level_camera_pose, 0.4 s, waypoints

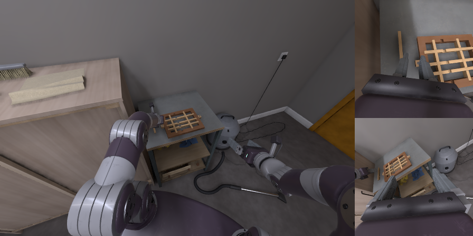R 287 497 328, -14 45 88, 97 24 3, 94. L -132 622 588, -4 72 69, 100 0 6, 30. Base. Head 19 46. Camera 1514, 0 72 70, 100 0 0
R572624332486545588597524503094 L467655397496572569600500506030 B500500500 E500500

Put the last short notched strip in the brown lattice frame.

L454662411474558577595501531030
